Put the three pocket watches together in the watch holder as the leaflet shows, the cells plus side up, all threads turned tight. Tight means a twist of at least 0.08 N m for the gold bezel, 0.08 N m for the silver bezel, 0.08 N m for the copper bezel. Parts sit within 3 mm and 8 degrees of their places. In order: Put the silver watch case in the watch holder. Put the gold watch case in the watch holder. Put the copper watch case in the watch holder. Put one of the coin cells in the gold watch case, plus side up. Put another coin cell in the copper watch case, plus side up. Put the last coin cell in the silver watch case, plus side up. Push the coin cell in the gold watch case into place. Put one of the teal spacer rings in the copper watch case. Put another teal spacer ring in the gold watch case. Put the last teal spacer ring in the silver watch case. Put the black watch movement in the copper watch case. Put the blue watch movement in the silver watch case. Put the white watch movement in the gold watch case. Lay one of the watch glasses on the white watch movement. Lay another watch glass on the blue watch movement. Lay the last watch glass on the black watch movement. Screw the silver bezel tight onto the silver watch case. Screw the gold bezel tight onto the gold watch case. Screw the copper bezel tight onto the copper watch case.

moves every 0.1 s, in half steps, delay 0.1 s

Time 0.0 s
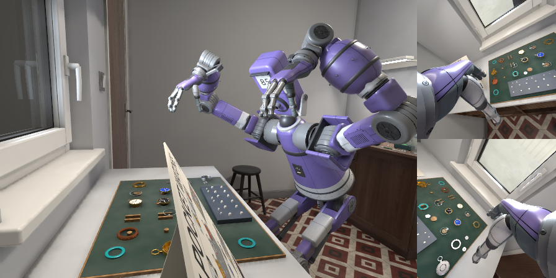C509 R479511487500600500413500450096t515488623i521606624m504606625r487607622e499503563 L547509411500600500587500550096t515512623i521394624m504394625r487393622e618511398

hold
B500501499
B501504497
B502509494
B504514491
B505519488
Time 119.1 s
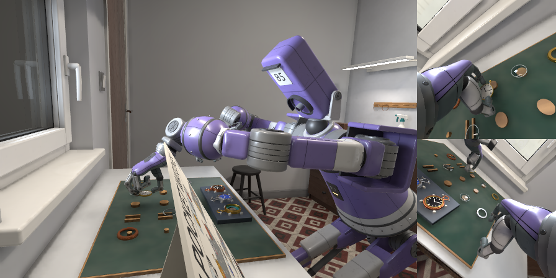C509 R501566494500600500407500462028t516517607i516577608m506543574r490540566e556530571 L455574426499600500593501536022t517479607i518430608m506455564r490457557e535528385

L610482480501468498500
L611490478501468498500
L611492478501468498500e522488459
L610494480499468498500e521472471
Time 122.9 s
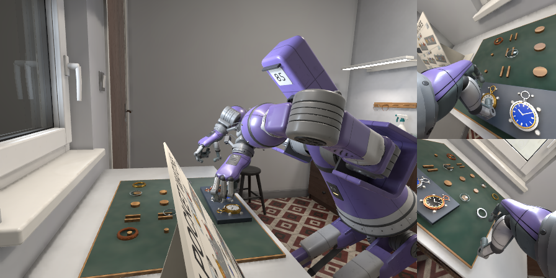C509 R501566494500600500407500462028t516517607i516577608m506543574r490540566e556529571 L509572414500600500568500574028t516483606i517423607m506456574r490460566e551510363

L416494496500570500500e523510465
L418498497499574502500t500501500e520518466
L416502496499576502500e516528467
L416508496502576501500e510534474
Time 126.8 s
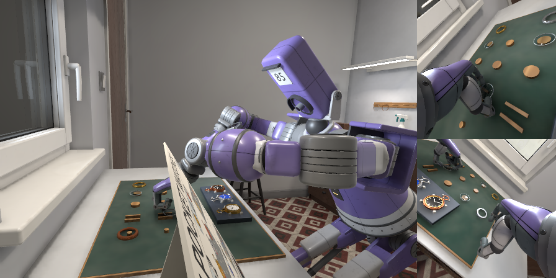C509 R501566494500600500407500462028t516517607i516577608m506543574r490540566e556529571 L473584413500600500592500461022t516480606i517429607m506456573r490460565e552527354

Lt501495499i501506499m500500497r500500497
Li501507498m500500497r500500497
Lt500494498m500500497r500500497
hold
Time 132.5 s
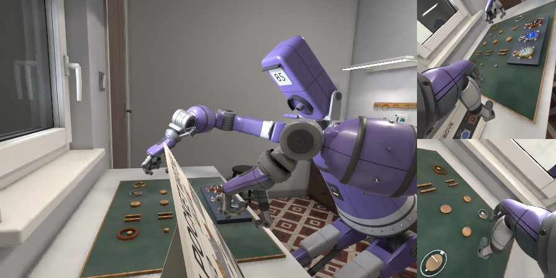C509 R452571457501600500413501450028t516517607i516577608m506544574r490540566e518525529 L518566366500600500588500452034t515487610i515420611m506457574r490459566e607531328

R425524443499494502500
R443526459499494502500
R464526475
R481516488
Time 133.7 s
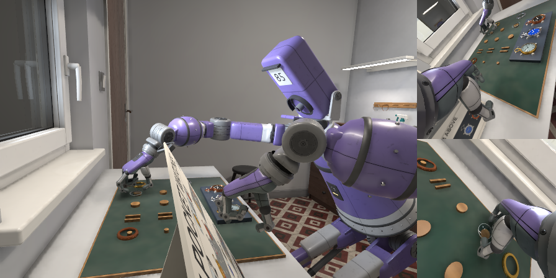C509 R439582448500600500415500447028t516517607i516577608m506544574r490540566e513532513 L518566365500600499588500453034t515487610i515420611m506457574r490459566e607531328

hold
R500500500
Rt500504499i500497500
Rt500506499i500495500
R500500500
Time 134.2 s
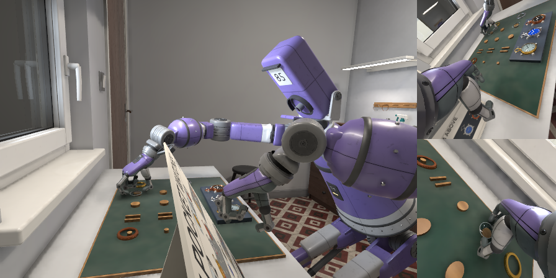C509 R439584448500600500415500447027t516517607i516576608m506544574r490540566e513533513 L518566365500600499588500453034t515487610i515420611m506457574r490459566e607531328

Ri501495500
Ri501495500
Rt500497500i500499500
Rt500500499i500498499m500500499
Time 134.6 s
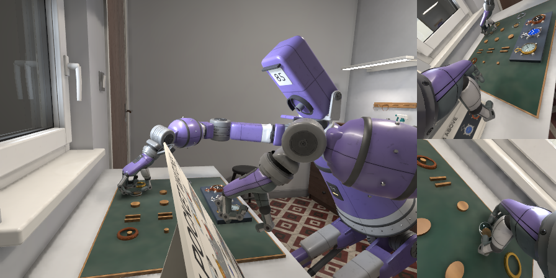C509 R439583448500600500415500447021t516521606i517571608m506544574r490540566e513533513 L518566365500600499588500453034t515487610i515420611m506457574r490459566e607531328

Rt500503499i500496498m500500497r500500497
Rt501507499i501493498
Rm500500497r500500497
Rm500500497r500500497
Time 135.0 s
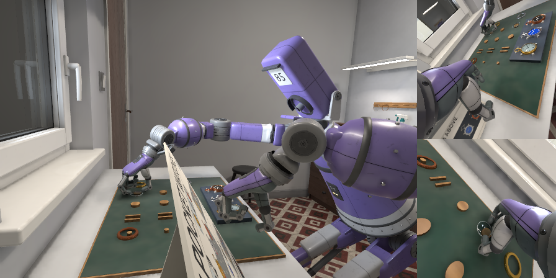C509 R439584448500600500415500447019t517522606i517569607m506544572r490540563e513533513 L518566365500600499588500453034t515487610i515420611m506457574r490459566e607531328

Rt500506499i501494499m500500497
Rt500504499m500500497r500500497
Rt500498501i500500502m500500505r500500505
Rt500502501i500497502
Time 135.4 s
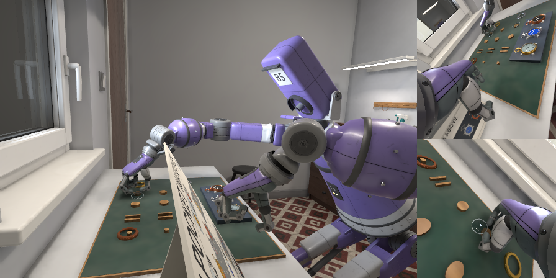C509 R439583448500600500415500447009t517529605i518562606m506544568r490540560e513533513 L518566365500600499588500453034t515487610i515420611m506457574r490459566e607531328

Rt500497501i499506501
Rt499492501i498512500
Rt499489502i498515500
Rt498491501
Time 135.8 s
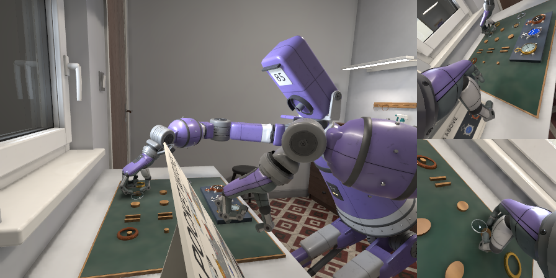C509 R439583448500600500415500447015t517526606i517568608m506544574r490540566e513533513 L518566365500600499588500453034t515487610i515420611m506457574r490459566e607531328

hold
hold
Rt501499500
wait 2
R500492500
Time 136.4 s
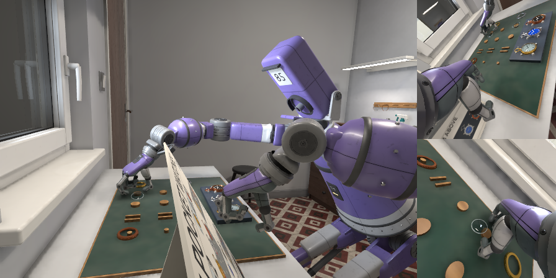C509 R439584448500600500415500447029t516517607i516577608m506544574r490540566e513533513 L518566365500600499588500453034t515487610i515420611m506457574r490459566e607531328

R500482500
R500472500
R500468500
R500478500
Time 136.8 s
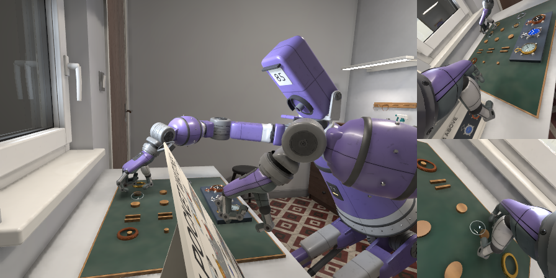C509 R439579448500600500415500447029t516517607i516577608m506544574r490540566e513531513 L518566365500600499588500453034t515487610i515420611m506457574r490459566e607531328

hold
hold
R505492491499514502500
R510484480499528502500
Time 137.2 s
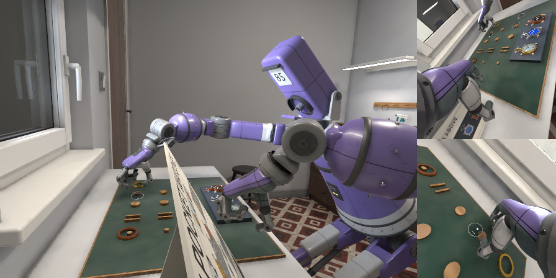C509 R439578448500600500415500447029t516517607i516577608m506544574r490540566e513530513 L518566365500600499588500453034t515487610i515420611m506457574r490459566e607531328

R511494476500536500500
R507510481500534500500
R505512491500522500500 L500500500
R501504496
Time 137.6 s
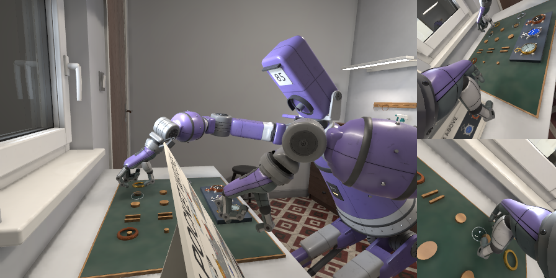C509 R441577443499600500405499469029t516517607i516577608m506544574r490540566e513527509 L518566365500600499588500453034t515487610i515420611m506457574r490459566e607531328

hold
hold
R502508499510500501500
R503512497518500503500
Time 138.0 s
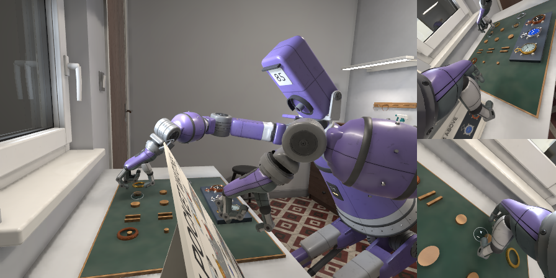C509 R441577443499600500404499471029t516517607i516577608m506544574r490540566e513527509 L518566365500600499588500453034t515487610i515420611m506457574r490459566e607531328

R502514494523500507500
R501514496523500507500
R501514496523500507500
R501514496521500506500
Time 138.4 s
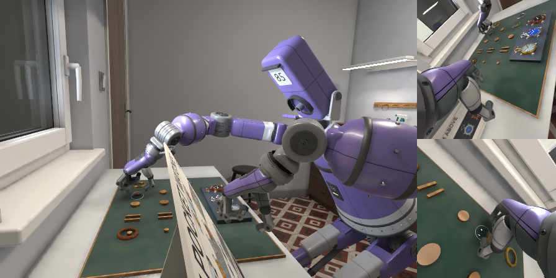C509 R441580443496599514404500471029t516517607i516577608m506544574r490540566e513526503 L518566365500600499588500453034t515487610i515420611m506457574r490459566e607531328

R501516498513500504500
R499516504
R499516504
R499512502
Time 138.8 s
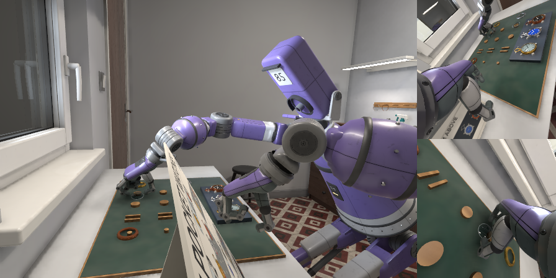C509 R441583443493597524404501471029t516517607i516577608m506544574r490540566e512527499 L518566365500600499588500453034t515487610i515420611m506457574r490459566e607531328

hold
hold
Rt500504499i500497500
R501502502t501506499i501495500
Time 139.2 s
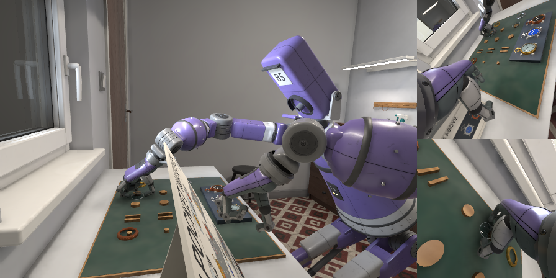C509 R441585443493597524404501471028t516517607i516577608m506544574r490540566e512528500 L518566365500600499588500453034t515487610i515420611m506457574r490459566e607531328

Ri501495500
Ri500495500
Rt500499500i500499500
Ri500498499
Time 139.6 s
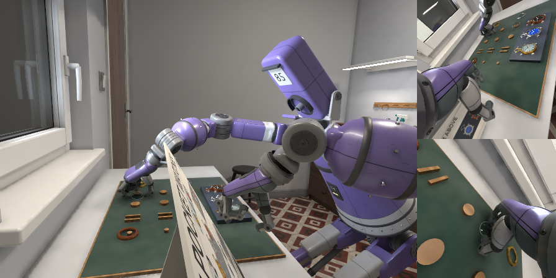C509 R441585444493597524404501471021t517521607i517572608m506544574r490540566e512528500 L518566365500600499588500453034t515487610i515420611m506457574r490459566e607531328

Rt500503499i501496498m500500497r500501498
Rt500505499i501495498r500500497
Rm500500497r500500497
Rt500507498i501494499m500500497r500500497
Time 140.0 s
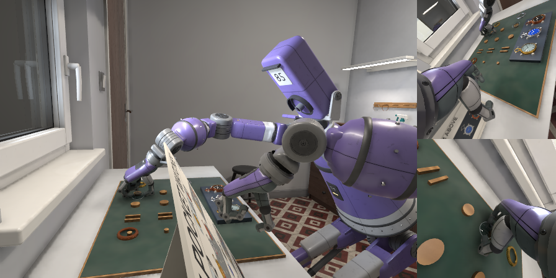C509 R441585444493597524404501471021t517521606i517571607m506544571r490540563e512528500 L518566365500600499588500453034t515487610i515420611m506457574r490459566e607531328

Rm500500497r500500497
Rm500500497r500500497
Rm500500497r500501497
Ri501493498m500500497r500501497
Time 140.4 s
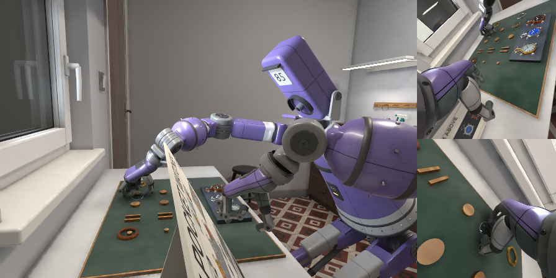C509 R441585444493597524404501471020t516522606i517571608m506544567r490541559e512528500 L518566365500600499588500453034t515487610i515420611m506457574r490459566e607531328

hold
R498500499m500500497r500501498
R498496499
R501492498498500499500
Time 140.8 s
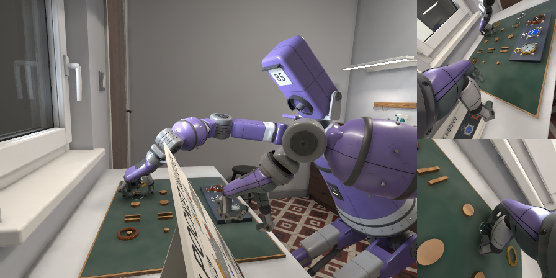C509 R441584444493597524404501471020t516522606i517571608m506544564r490542556e512527500 L518566365500600499588500453034t515487610i515420611m506457574r490459566e607531328

R501488498490500497500m500501499r500501499
R499486502483500495500
R498486506479500494500
R499488504479500494500
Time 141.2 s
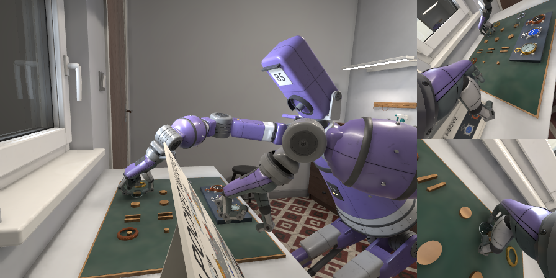C509 R441582443496599516404501471020t516522606i517571608m506545563r490543555e512527502 L518566365500600499588500453034t515487610i515420611m506457574r490459566e607531328

R499488504477500493500
R499488502479500494500e503498526
R499492504487500496500
hold
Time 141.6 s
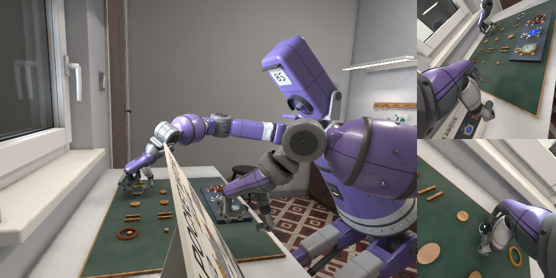C509 R441579444500600501404500471020t516522607i517571608m506545563r490543555e513527509 L518566365500600499588500453034t515487610i515420611m506457574r490459566e608530328

R500500500
hold
R500498500
R500490500
R507478498
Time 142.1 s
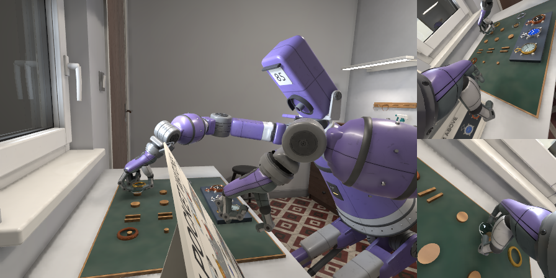C509 R441579444500600500404500470020t516522607i517571608m506545563r490543555e513527509 L518566365500600499588500453034t515487610i515420611m506457574r490459566e607530328

R530464496500498500500
R558458494500496500500
R584462491500492500500t501505498
R599472489500490500500
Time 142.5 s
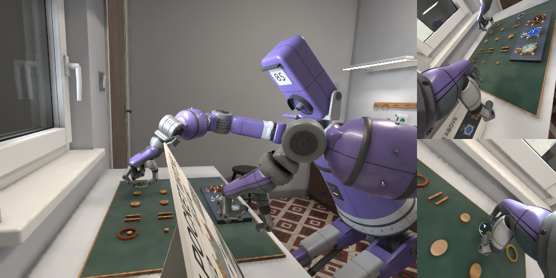C509 R447573443500600500405500469020t516522607i517571608m506545563r490543555e514523513 L518566365500600499588500453034t515487610i515420611m506457574r490459566e607530328

R610482488501488498500
R608488488501488498500
R612494487501488498500e514480531
R610498488501488498500e512482524
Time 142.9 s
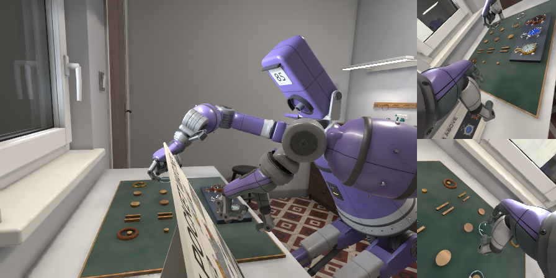C509 R468569440499600500408499462020t517522607i517571608m506545563r490543555e517519522 L518566365500600500588500453034t515487610i515420611m506457574r490459566e607530328

R612502487501488498500e509484513
R610506488501488498500
R610512486501488498500
R608518488501488498500
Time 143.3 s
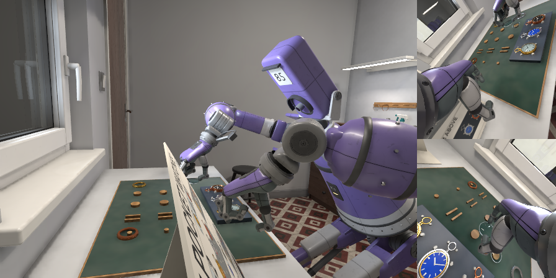C509 R491569438499600500411499454020t517522607i517571608m506545563r490543555e519516525 L518566365500600500588500453034t515487610i515420611m506457574r490459566e607531328

R597526489501488498500
R578530491501492498500
R552532494501494498500e494504484
R526530497
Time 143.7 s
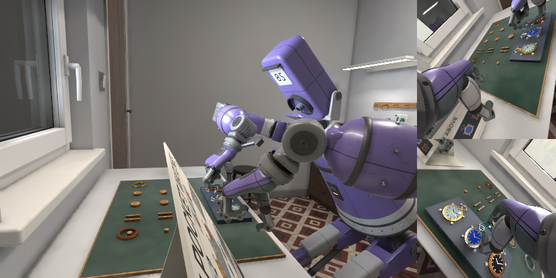C509 R512574435499600500415500447020t517522607i517571608m506545563r490543555e518516522 L518566365500600499588500453034t515487610i515420611m506457574r490459566e607530329

R509518498
R502508499
hold
hold
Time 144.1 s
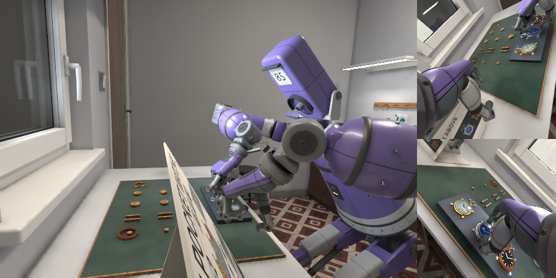C509 R514577435500600500415500447020t517522607i517571608m506545563r490543555e517517522 L518566365500600499588500453034t515487610i515420611m506457574r490459566e607530329

R499502502
R498506501
R498508501
R500506500t500504499i500495499
Rt500501500i500498500
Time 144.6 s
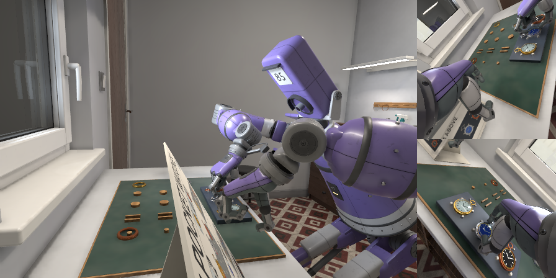C509 R514578435500600500415500447020t517522607i517571608m506545563r490543555e517518522 L518566365500600499588500453034t515487610i515420611m506457574r490459566e607530329

R500502500t500499500i500501500
Rt500498500i500502500
Rt500497500i500503500
Rt500497500i500503500
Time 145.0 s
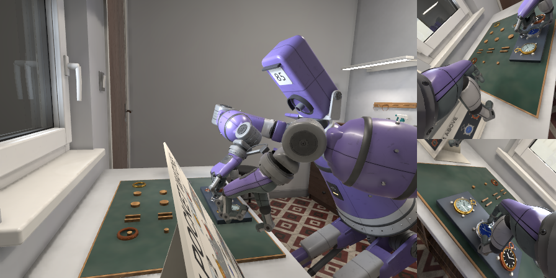C509 R514579435500600500416500447022t517521607i517572608m506545563r490543555e517518522 L518566365500600499588500453034t515487610i515420611m506457574r490459566e608530328

Rt499498500i499504500m500499504r500499503
Rm500498507r500497506
Rm500499508r500497507
Rm500500506r500499506
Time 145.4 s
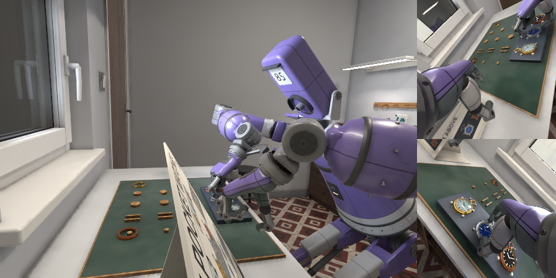C509 R514579435500600500415500447026t516518607i516576608m506543566r490541558e517518522 L518566365500600499588500453034t515487610i515420611m506457574r490459566e608530328

Rm500501504r500500504
Rm500500503r500500503
Rm500500502r500500502
R499496502
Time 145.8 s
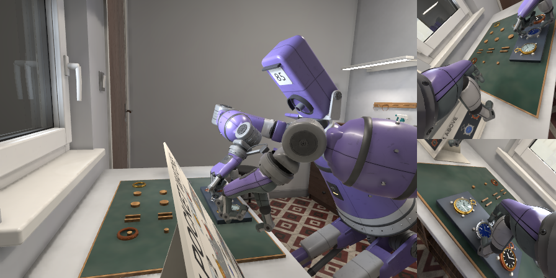C509 R514579435500600500415500447026t516518607i516576608m506543573r490540565e517518522 L518566365500600499588500453034t515487610i515420611m506457574r490459566e608530328

R489480509
R474462517t500498500i500501499
R448464535500496500500
R426476554500490500500i500501500
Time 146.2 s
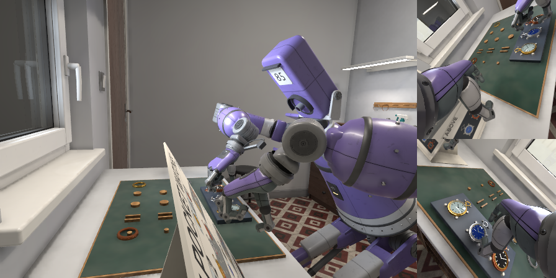C509 R511574438500600500416500446028t516517607i516577607m506543574r490540566e518517525 L518566365500600499588500453034t515487610i515420611m506457574r490459566e608530328

R415490563500488500500
R413500564500486500500
R418510560500486500500e526520553
R424516555500486500500
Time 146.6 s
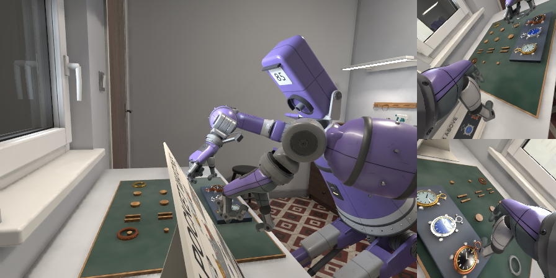C509 R494572450500600500421500439029t516516607i516578608m506543574r490540566e524520539 L518566365500600500588500453034t515487610i515420611m506457574r490459566e608530329

R442520542499488502500
R466522525499492502500
R483516514500496500500
R494506505500498500500
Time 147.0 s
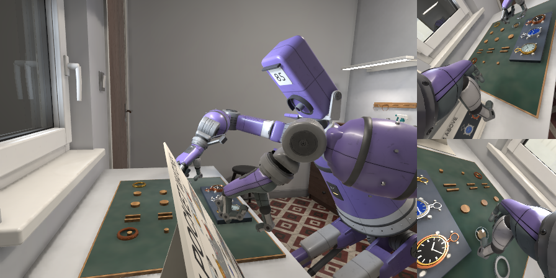C509 R483576458500600500425500433029t516516607i516578608m506543574r490540566e527524545 L518566365500600499588500453034t515487610i515420611m506457574r490459566e608531328

hold
hold
R501518498
R501536498
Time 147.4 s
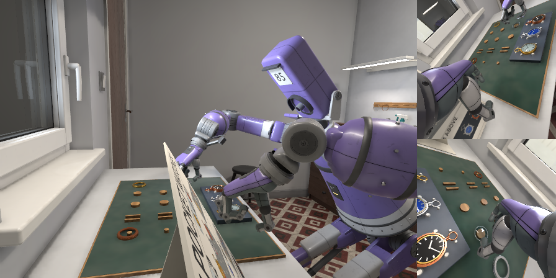C509 R483577458500600500426500433029t516516607i516578608m506543574r490540566e527524545 L518566365500600499588500453034t515487610i515420611m506457574r490459566e607531328

R501538498
R500524500
R500512500
hold
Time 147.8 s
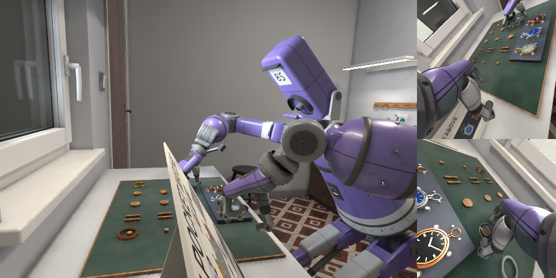C509 R483583458500600500426500433029t516516607i516578608m506543574r490540566e526527545 L518566365500600499588500453034t515487610i515420611m506457574r490459566e607531328

hold
Rt500502500i500497500
Rt500505500i500495500
R500500500i501495500
Rt501504500i501495500
